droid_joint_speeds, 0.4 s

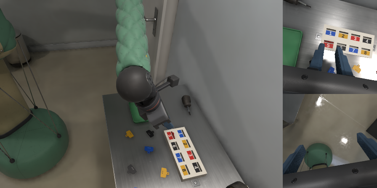R joints 77 57 -60 100 -94 110 -140, 783 -406 1088, 0 0 -100, 0 -100 0, 110. L joints 101 18 -113 76 73 -81 105, 994 81 967, 38 38 -84, 70 -71 -1, 24. Torso joints 638. Camera 1093 -295 1450, -33 63 -70, 86 51 5

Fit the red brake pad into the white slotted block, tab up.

[0.00, 0.00, 0.00, 0.00, 0.00, 0.00, 0.00, 0.00, 0.05, 0.00, 0.03, 0.02, 0.03, -0.05, -0.01, 0.78, 0.002]
